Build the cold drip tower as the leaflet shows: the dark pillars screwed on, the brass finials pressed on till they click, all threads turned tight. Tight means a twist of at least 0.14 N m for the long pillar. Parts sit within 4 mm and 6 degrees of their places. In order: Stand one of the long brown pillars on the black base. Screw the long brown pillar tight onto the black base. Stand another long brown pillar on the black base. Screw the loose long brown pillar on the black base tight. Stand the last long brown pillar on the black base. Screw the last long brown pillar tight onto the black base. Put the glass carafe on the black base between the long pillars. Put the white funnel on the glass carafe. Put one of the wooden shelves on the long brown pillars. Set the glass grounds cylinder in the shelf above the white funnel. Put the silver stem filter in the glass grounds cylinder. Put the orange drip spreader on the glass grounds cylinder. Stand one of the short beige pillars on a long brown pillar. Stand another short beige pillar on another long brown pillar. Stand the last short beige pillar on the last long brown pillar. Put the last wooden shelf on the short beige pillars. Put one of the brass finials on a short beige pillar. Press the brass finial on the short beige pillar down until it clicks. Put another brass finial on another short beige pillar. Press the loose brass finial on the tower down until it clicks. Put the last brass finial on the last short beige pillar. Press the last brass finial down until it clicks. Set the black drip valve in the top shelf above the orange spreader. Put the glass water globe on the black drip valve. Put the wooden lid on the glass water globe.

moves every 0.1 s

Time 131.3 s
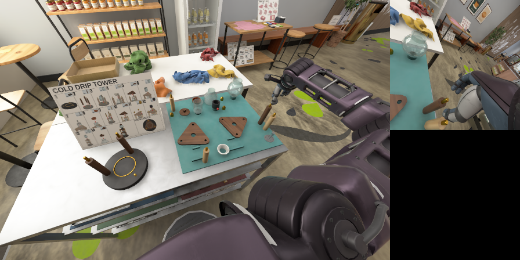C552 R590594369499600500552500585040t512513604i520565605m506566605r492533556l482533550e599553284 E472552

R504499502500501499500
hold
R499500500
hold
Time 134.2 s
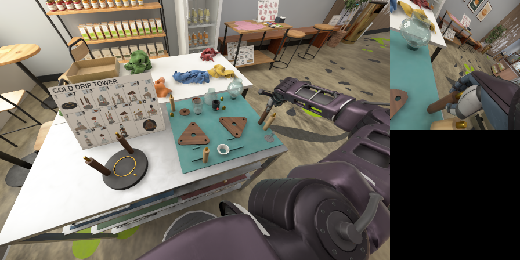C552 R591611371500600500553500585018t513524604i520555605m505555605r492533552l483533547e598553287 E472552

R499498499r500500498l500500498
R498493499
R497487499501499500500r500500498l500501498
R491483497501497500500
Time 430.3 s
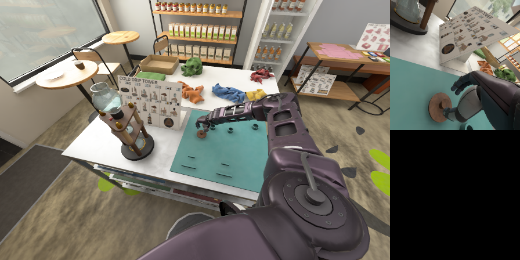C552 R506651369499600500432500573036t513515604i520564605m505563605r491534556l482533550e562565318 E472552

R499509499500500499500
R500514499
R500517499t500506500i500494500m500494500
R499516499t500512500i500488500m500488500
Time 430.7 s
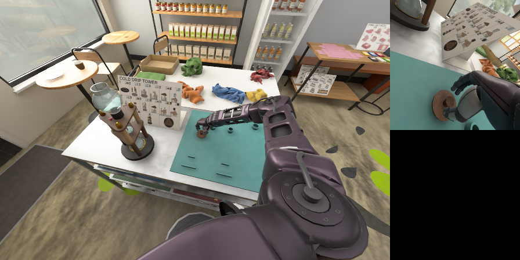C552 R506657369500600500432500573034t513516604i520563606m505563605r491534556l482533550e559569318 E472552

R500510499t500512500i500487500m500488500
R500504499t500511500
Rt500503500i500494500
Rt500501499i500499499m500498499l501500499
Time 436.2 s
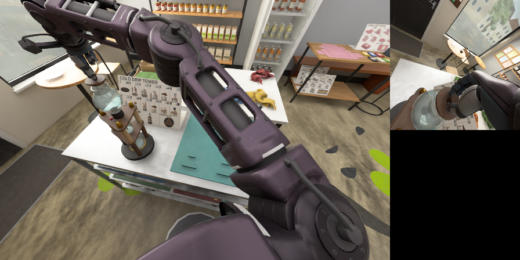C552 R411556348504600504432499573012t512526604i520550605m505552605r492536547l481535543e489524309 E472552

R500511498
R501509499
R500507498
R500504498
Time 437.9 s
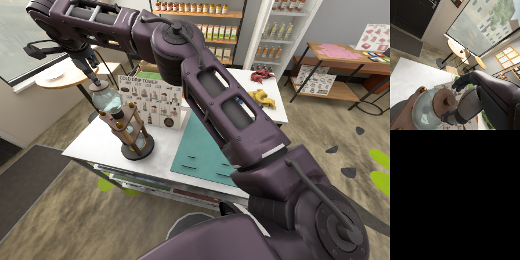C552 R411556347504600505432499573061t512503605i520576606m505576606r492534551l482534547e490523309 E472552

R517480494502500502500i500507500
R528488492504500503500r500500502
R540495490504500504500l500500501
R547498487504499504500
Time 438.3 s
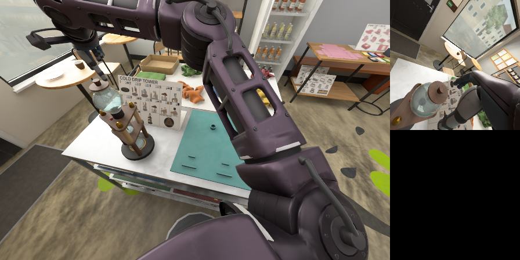C552 R422550345500600510432493573074t512496604i520583606m505583605r492533554l482533549e506518315 E472552

R551499486505499504500r500501501e561491512
R550499485505500505500e559493506
R545499486504500504500e552498503
R540500488503499503500r500500501e545502501
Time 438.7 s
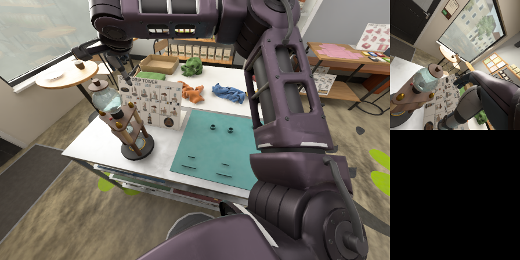C552 R443549340492598518432482571074t512496604i520583606m505583605r492534555l482533550e530515319 E472552

R528500491502499502500
R517500494501500501500
R507500496
hold
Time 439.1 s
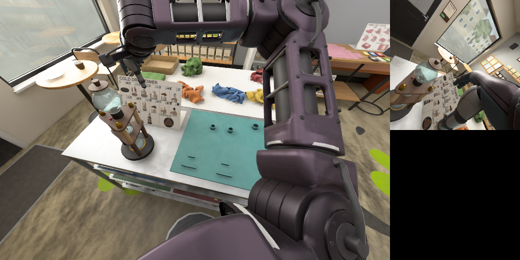C552 R452549338489597520432478571074t512496604i520583606m505583605r492534555l482533550e540516319 E472552

hold
hold
hold
hold
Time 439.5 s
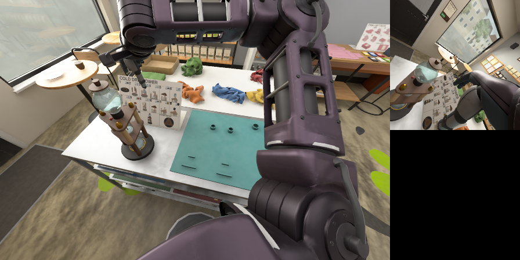C552 R452549338490598520432479571074t512496604i520583606m505583605r492534555l482533550e540516319 E472552

hold
hold
hold
hold
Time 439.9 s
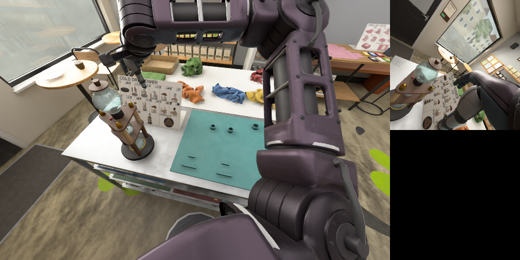C552 R452549338490598519432479571074t512496604i520583606m505583605r492534555l482533550e540516319 E472552

done
